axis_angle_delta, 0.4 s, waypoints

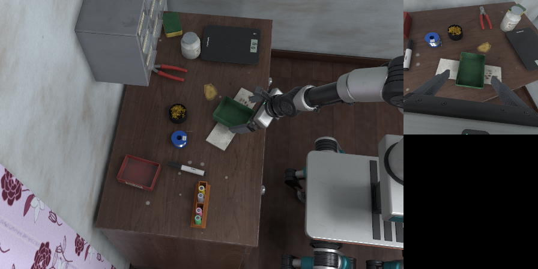R 550 -135 65, 51 -24 -83, -42 -91 0, 127. Camera 578 608 1425, 7 -43 -90, -99 -12 -2

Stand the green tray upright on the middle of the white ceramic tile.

position: -4.9 2.3 4.4; rotation: 0.40 0.59 -0.70 0.3; gripper: 12.8
